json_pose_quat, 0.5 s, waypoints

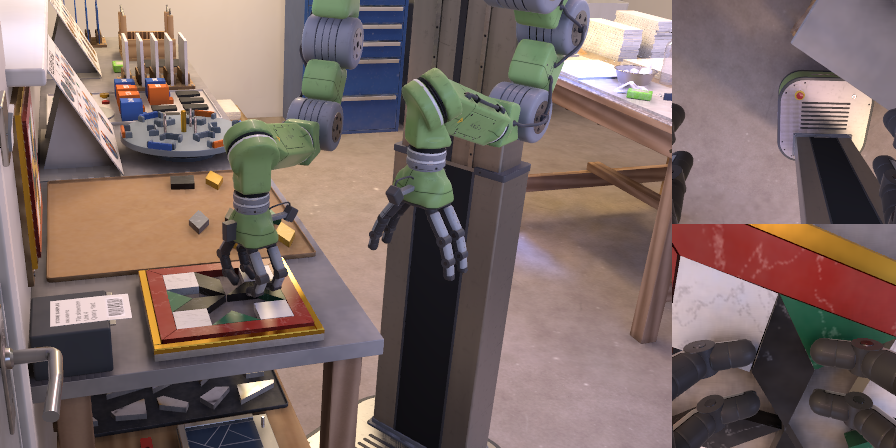R 461 -39 29, -1 0 -100, 17 99 0, 31, tips 19 -24 131, 18 24 131, -18 24 131, -18 -24 130. L 330 206 137, 0 0 -100, 0 -100 0, 126, tips 18 74 147, 18 -74 147, -18 -74 147, -18 74 147. Base. Camera 1304 841 682, -71 -59 -40, -65 76 5
{"right": {"position": [0.461, -0.039, 0.029], "rotation": [0.003, -0.085, -0.996, 0.000], "gripper": 0.031, "thumb": [0.019, -0.024, 0.131], "index": [0.018, 0.024, 0.131], "middle": [-0.018, 0.024, 0.131], "ring": [-0.018, -0.024, 0.130]}, "left": {"position": [0.330, 0.206, 0.137], "rotation": [0.000, 1.000, 0.000, -0.001], "gripper": 0.126, "thumb": [0.018, 0.074, 0.147], "index": [0.018, -0.074, 0.147], "middle": [-0.018, -0.074, 0.147], "ring": [-0.018, 0.074, 0.147]}, "base": [0.000, 0.000, 0.000]}

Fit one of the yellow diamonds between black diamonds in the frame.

{"right": {"position": [0.449, -0.054, 0.044], "rotation": [0.004, -0.072, -0.997, 0.000], "gripper": 0.034, "thumb": [0.019, -0.026, 0.131], "index": [0.018, 0.026, 0.131], "middle": [-0.018, 0.026, 0.131], "ring": [-0.018, -0.026, 0.131]}}
